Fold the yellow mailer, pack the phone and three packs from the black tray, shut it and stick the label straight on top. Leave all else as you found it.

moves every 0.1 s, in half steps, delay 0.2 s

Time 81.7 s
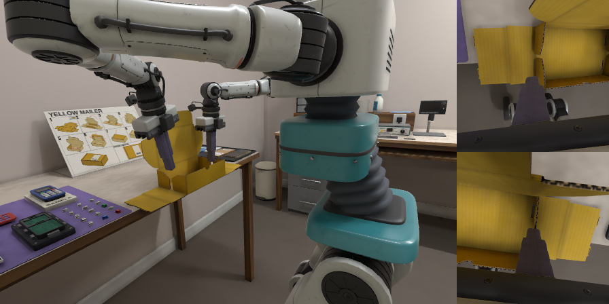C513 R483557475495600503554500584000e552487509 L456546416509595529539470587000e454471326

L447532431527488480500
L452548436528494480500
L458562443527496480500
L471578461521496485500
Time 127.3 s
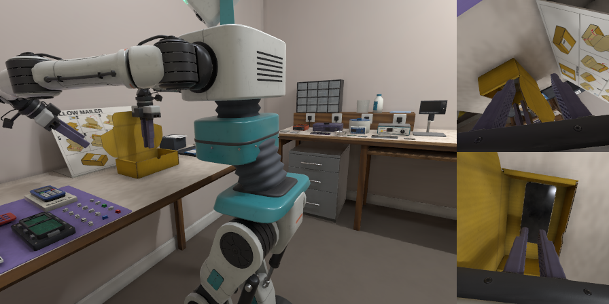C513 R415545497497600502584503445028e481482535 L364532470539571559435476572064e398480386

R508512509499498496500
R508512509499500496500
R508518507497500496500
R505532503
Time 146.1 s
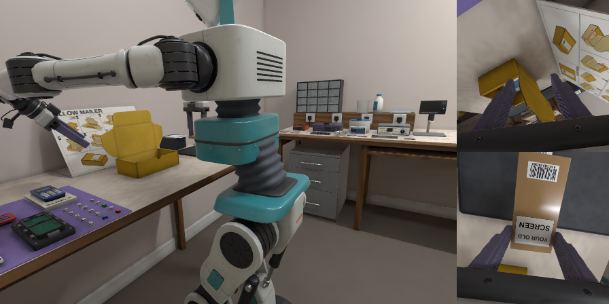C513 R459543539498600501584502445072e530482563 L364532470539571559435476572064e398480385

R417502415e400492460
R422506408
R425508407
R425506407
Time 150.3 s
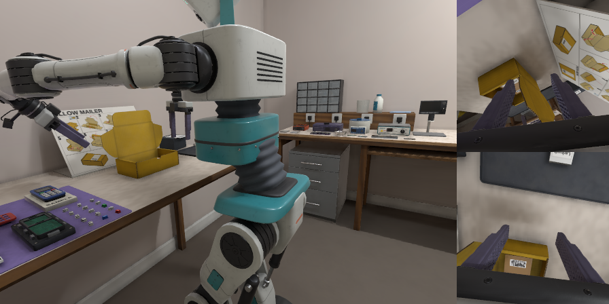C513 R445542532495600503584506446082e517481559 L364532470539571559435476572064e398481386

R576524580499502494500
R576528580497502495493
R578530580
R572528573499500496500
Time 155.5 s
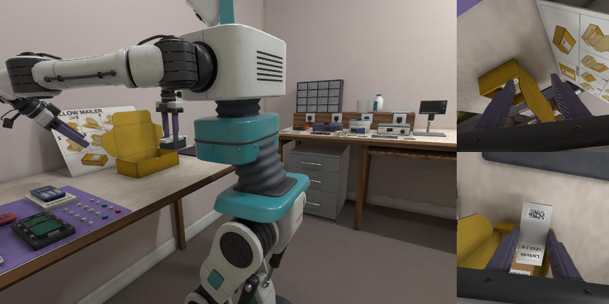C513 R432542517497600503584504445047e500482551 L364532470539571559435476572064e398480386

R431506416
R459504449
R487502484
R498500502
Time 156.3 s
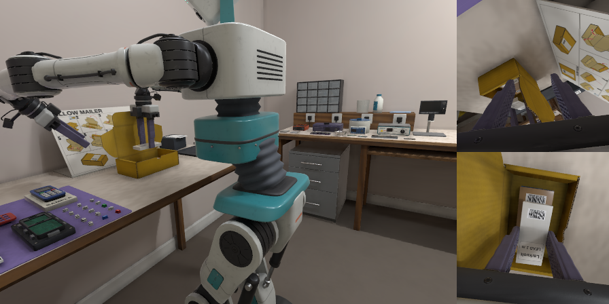C513 R414544495496600502584505445047e480482533 L364532470539571559435476572064e398480386

R491586504
R494580501
R498548500500500502510
R500522500
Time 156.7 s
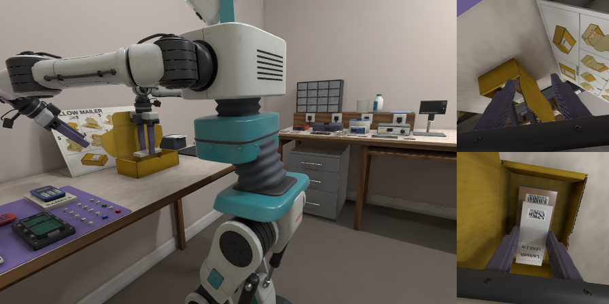C513 R413554496496600502584504446047e480486532 L364532470539571559435476572064e398480386

hold
hold
hold
hold
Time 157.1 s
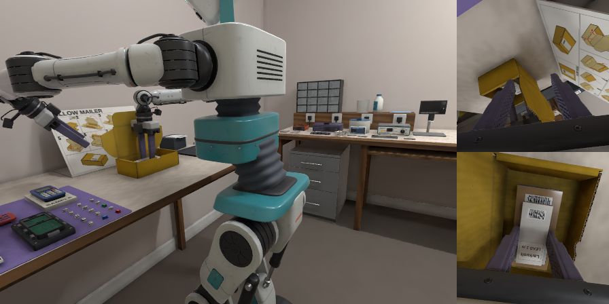C513 R413560496496600503584505446047e480489532 L364532470539571559435476572064e398480386

hold
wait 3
R500460500 L501500504
R503420504500500500507 L500500508
R519416523 L500498508
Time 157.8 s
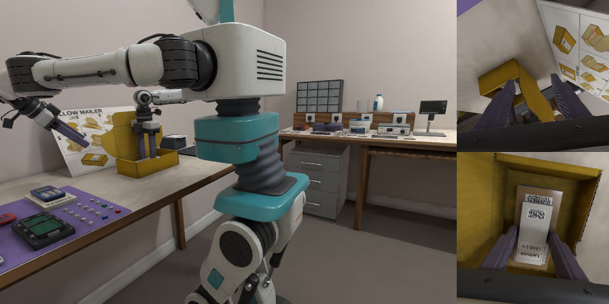C513 R413559496496600503584505446057e480489532 L364532470539571559435476572064e398480386

R538434545 L500500508
R553456567495496503500 L498500509
R562474583488492509500 L500500508
R562484589475486516500 L500500510
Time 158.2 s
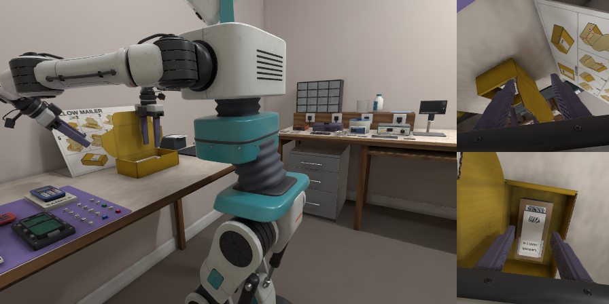C513 R418542503494600502584506446064e484481538 L364532472539571559435476572064e398480388

R557488588464480522500 L500500510
R553490587459478527500 L500500508
R545488587457478529500 L500500508
R512486585459478531500 L500500508
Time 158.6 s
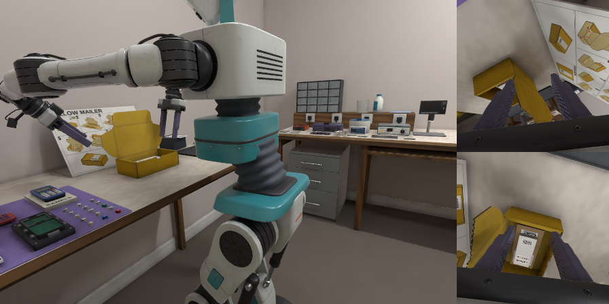C513 R431539522481596479589508455064e511484557 L364532474539571559435476572064e398480390

R472486579465480530500 L498500509
R429488562476484521500 L498502509
R405488542485490515500 L500500508
R412490527492494512500 L499500506500498500500
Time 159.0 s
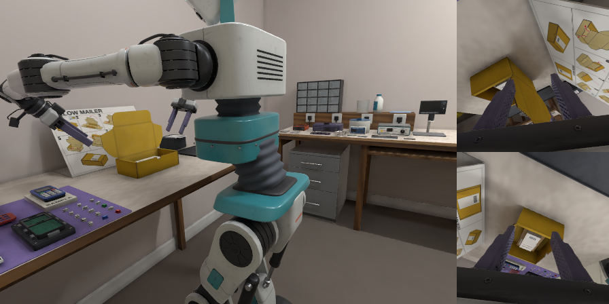C513 R431535541466579450592517465064e528491561 L364532476539571559435476572064e398480392

R431492521496496509500 L499500504
R441494519497498507500 L501500504
R446496515499498504500 L501500504
R465498507500498502500
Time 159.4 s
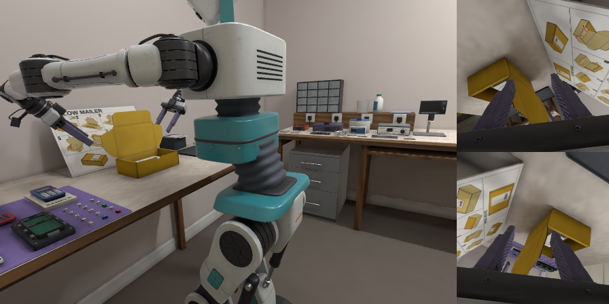C513 R413533547462572441592523468064e508490554 L364532478538571559434476572064e398480393

hold
hold
L500500502
hold
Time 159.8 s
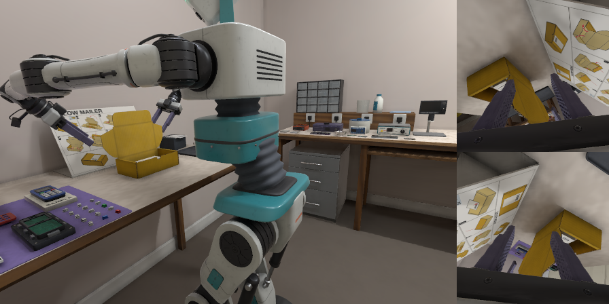C513 R407533549462571440592524469064e496487548 L364532478538571559434476572064e398480394

hold
R502498491 L509500502
R505496483 L519500504500502500500
R508498480500502500500 L522500506
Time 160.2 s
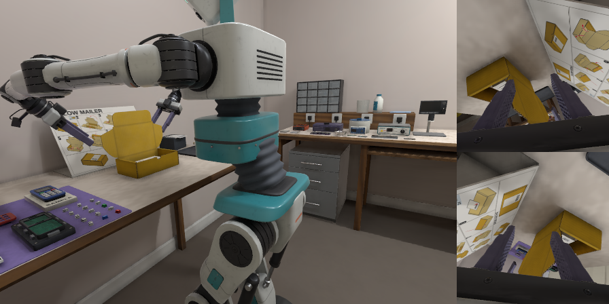C513 R407533549462571441592524469064e496487548 L364532478538571559434476572064e398480394

R508498480 L522500506
R508498480 L523500503
R510498478 L523498501
R518498478 L520498498
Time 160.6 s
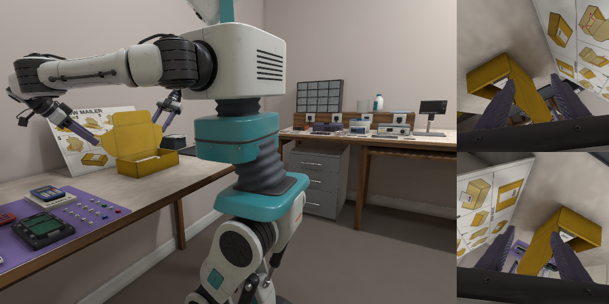C513 R409532544461571441592524468064e502489552 L369532480539571559435476572064e398480390

R524500479 L519500494
R524500477496502499500 L525500493499498496500
R521504475495506495500 L531504492497494495500
R521506471492512491500 L535506493494488489500
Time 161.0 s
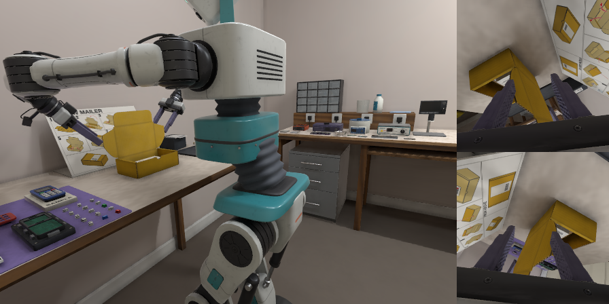C513 R413532540461571442592524468064e509492555 L373532478539571559435476572064e398480384

R520508469489518486500 L538508494492484483500
R515510466488520484500 L537510500490480482500
R507508466488520484500 L536510507488478482500
R499506465488520484500 L536508515488480484500
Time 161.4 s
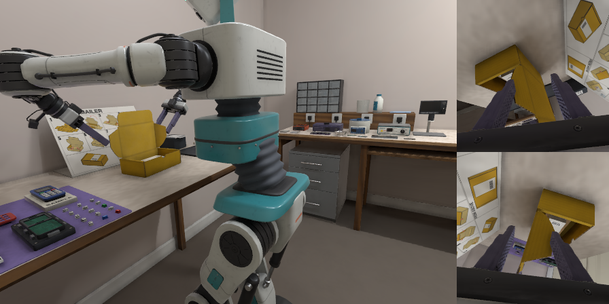C513 R418533534461571441589514457064e517494557 L380533476539571559426486566064e398480377

R493504467489516486500 L531504522491484486500
R483502469494510491500 L523502530496490491500
R478502474 L515500534
R485500487 L508500521500500500500
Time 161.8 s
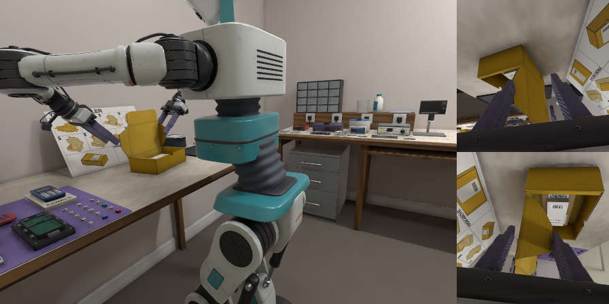C513 R418535526461571441584500445064e518495558 L387535479539571559417500556064e398479375

hold
hold
R500500500500500502462 L500500500500500500462
hold
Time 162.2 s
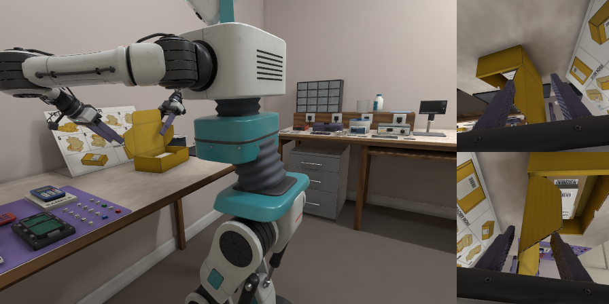C513 R415535523461571441583500445064e515495557 L388535483539571559417500555064e398479378

hold
hold
hold
R500500500
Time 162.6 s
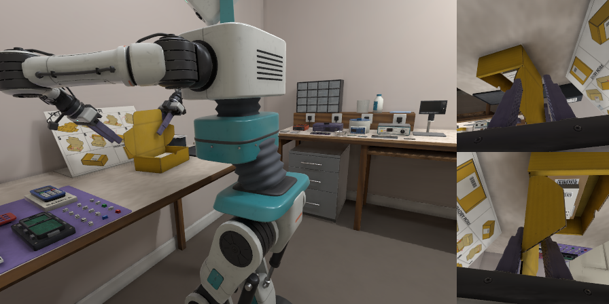C513 R415535524461571441583501445026e516495557 L389535483539571559417500556028e398479378

R498500498 L498500502
R480498492 L500498520
R467498487 L500498537
R475500489 L500500529
R491500498500500500500
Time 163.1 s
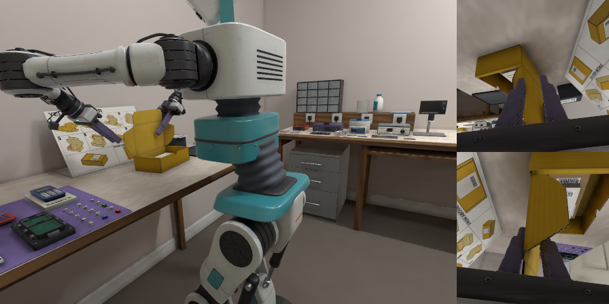C513 R413534523461571441583500445026e514495556 L389534485539571559417500555026e398479380

R498498500 L500498500
R500498500500500500474 L500498500500500502474
hold
hold
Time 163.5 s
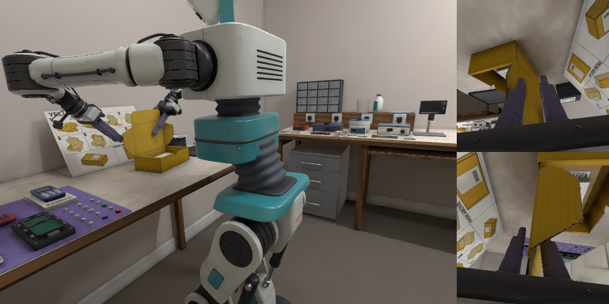C513 R410534521461571441584500445026e510495555 L389534489539571559417500556026e398480383

hold
hold
hold
hold
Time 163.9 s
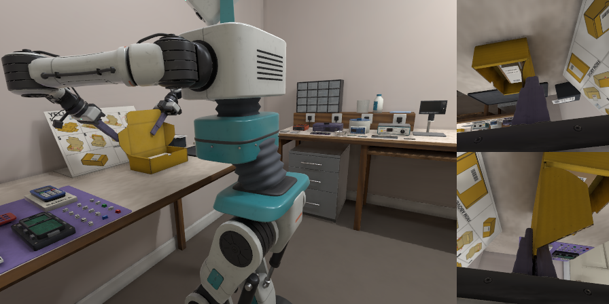C513 R410534521462571441584500446003e510495554 L388534489539571559417499555000e398479383

hold
R496500503500502500527 L502502498500500498530
hold
hold
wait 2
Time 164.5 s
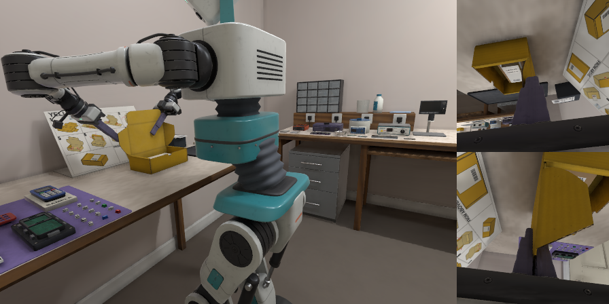C513 R410534521462571440584499446003e510495554 L388534489539571559417500555000e398479383

hold
hold
hold
R515500521 L494500491
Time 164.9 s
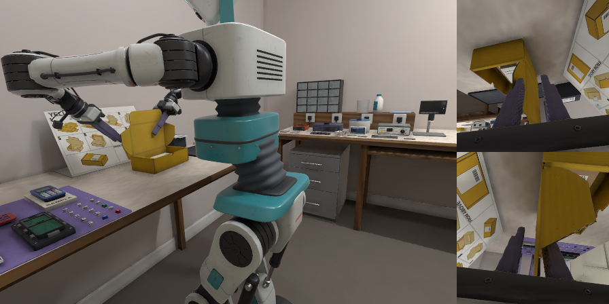C513 R410534522462571441584500445030e510495554 L388534488539571559417500555030e398479383

R541500559500500502500 L483498475
R550484571509490502540 L474498463
R535454552524472505540 L473498461
R519430531534462507540 L470498465500500500470
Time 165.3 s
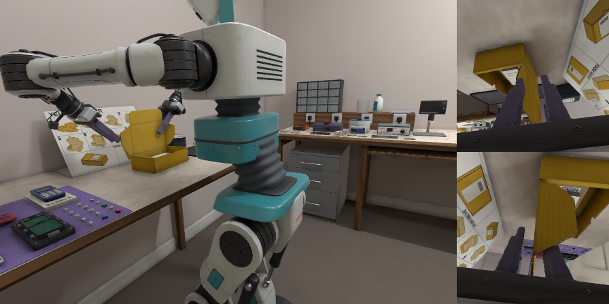C513 R416534530462571441584501446030e514495556 L386534485539571559417500555030e398480381

R512426520536458507540 L464496475
R510426516536458507531 L462492494
R507428513536458507500 L462490512
R501434504536456507500 L475486526
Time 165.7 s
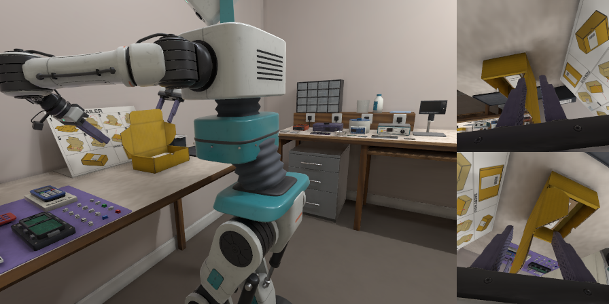C513 R420519537473583451595516474070e511484557 L379533478539571559417500555013e398480378

R495442495534456505500 L495486536
R486454482531454504500 L512488538e499488527
R477466470529452502500 L524490536e499486515
R470478453529452500500 L530490535
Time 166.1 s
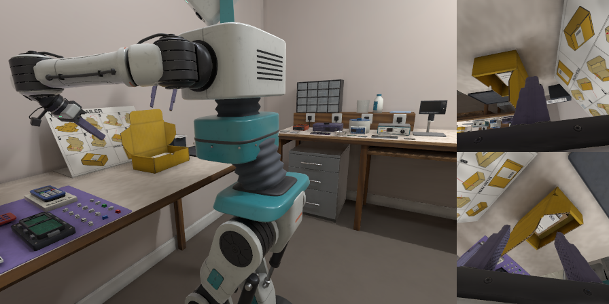C513 R420505537482593467596523513079e503471553 L375530484540571559417500556000e398479388

R461490439526452499500 L532490534
R453500430524450497500 L532492534
R450504427523450495500 L530492535
R450504425524450497500 L532490534
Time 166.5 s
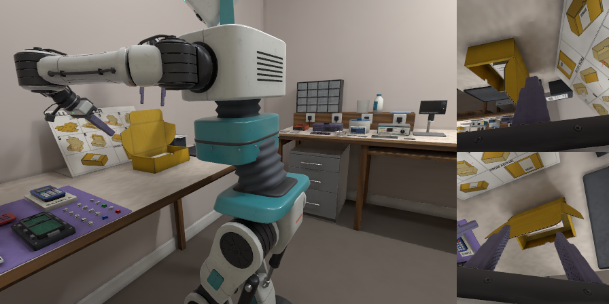C513 R412501526493598482584516552079e489463542 L382528492539571559417500555000e398477391

R451504422524450497500 L532490534
R463502442518462498500 L524492526
R482500473508482500500 L511496512
L503500504
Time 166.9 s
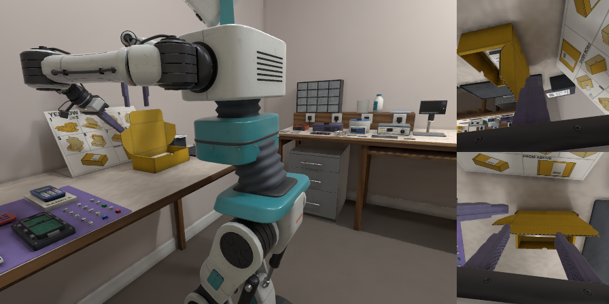C513 R402502509500600498558501581079e474458519 L389526500539571559417500555000e398476394

hold
hold
hold
hold
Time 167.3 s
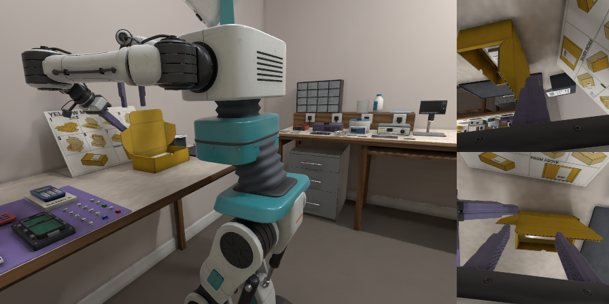C513 R400502508500600500555500584079e472457514 L389526501539571559417500555000e398476395

R498502500
L498500498
R498500500
hold
hold
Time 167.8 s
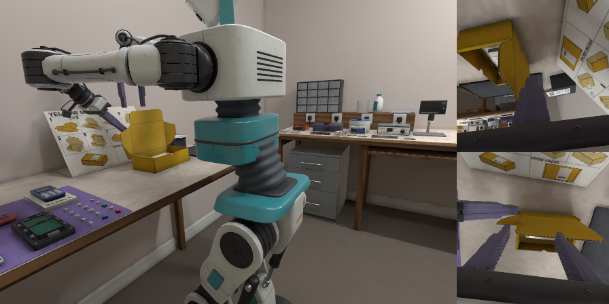C513 R400502507500600500555500584079e472457514 L389526501539571559417500555000e398476395

R509500512500524500460 L491504486
R517500525500548500500 L481506469
R521500530500556500500 L476508464
R520500528500556500500 L477508466
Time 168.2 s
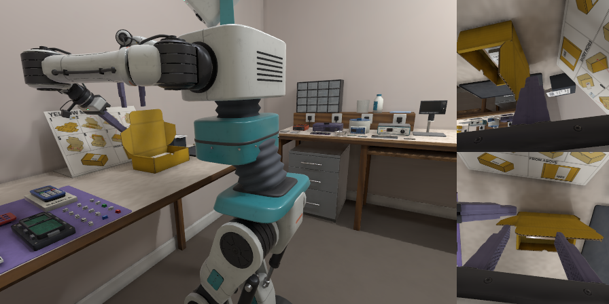C513 R401502509500600500561500579079e472457515 L388526499539571559417500555000e398476394

R522500528500556498500 L476506464
R522500528498556498500 L479506466500502500540
R521500530500554500500 L480508472503504505540
R521500530500554500500e523490530 L486510481506508509540
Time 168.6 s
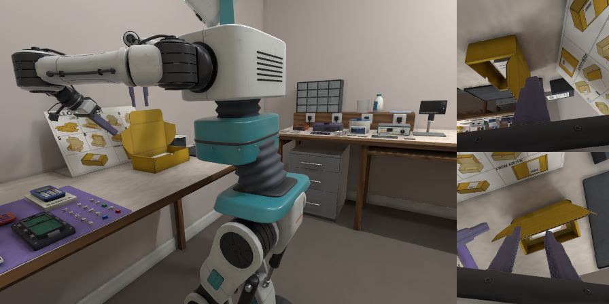C513 R405502515500600500589500546039e476458523 L383528491539571559417500555000e398477389

R520500528500556500500e524484528 L492508489506510511540
R521498530500556500500 L498508498507512515540
R521500530500554500500 L501508504509514514540
R521500530500554500500 L499506504509514514528
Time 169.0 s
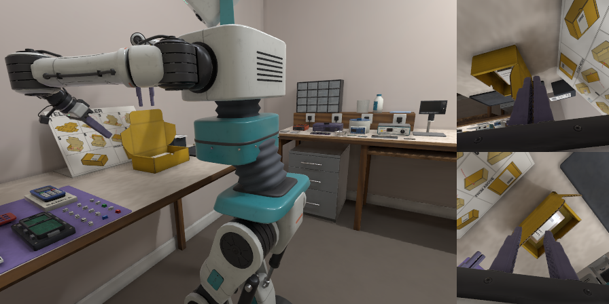C513 R410502522500600501600500505039e481456530 L380530487538571559420493559015e398479385

R520500528500556500500 L499506506509512514500e500498498
R518504527500552500500 L501506506509510512500
R512520516500532500500 L500502502506506507500
R503538505 L500502500501502504500
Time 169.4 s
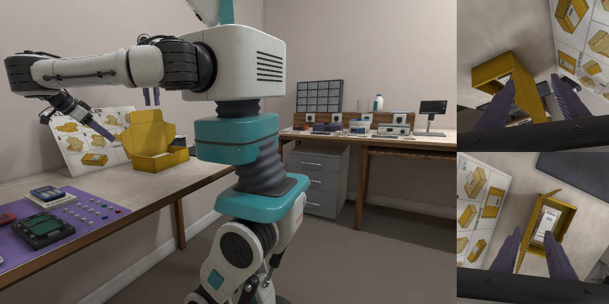C513 R415502528500600501593500463039e486456536 L380531488536571561428480566064e398479385

R500546500
R500544500
R502544500
R500542498498500500460
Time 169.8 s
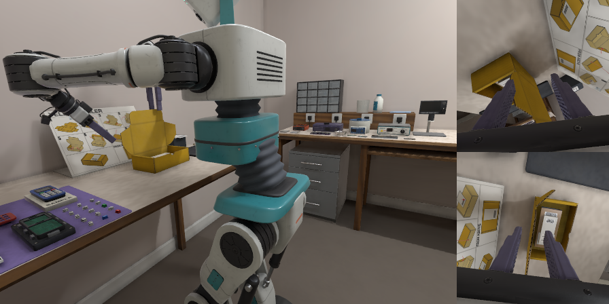C513 R416509530500600501587500450039e488460540 L380532488535571561431475568064e398479384

R500526500
hold
R500500500
hold
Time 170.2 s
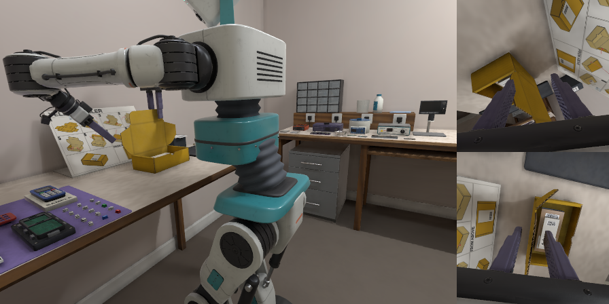C513 R416517530500600500587500450039e489464542 L380532488535571561431476568064e398479384

L500500500
hold
hold
hold
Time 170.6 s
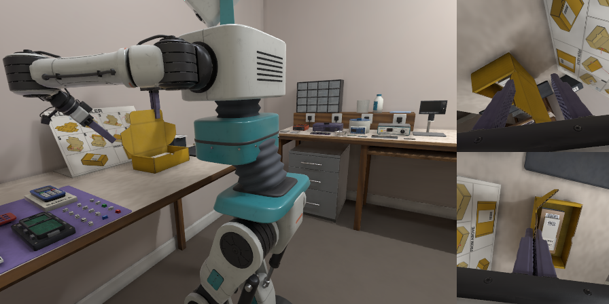C513 R416517530500600500587500450002e489464542 L380532488535571561431476568064e398479384

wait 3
L509502506
L519502512
L523502512
L520500508
L522500499499498496500
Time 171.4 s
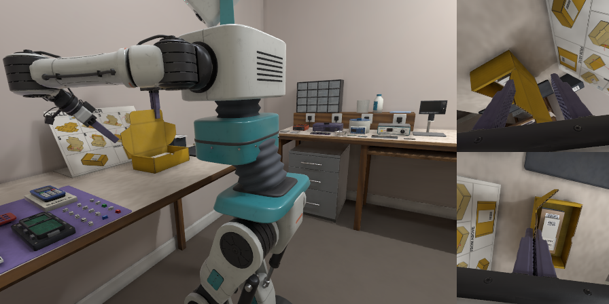C513 R416517530500600500587500450002e489464542 L382532490535571561431476568064e398479384

L525502495498494492500
L532504495496488489500
L535506499491482486500
L538508504490480482500
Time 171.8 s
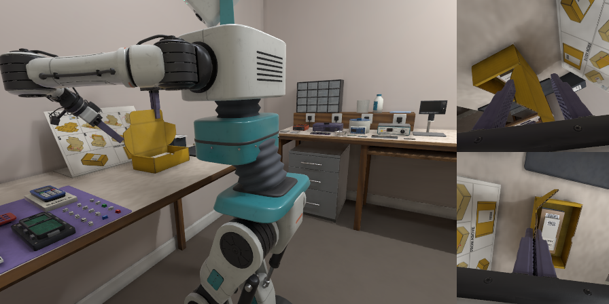C513 R416517530500600500587500450002e489464542 L387532489535571561428479566064e398479382

L539508510490480482500
L534506517490480484500
L529506523493482485500
L520504528496490491500
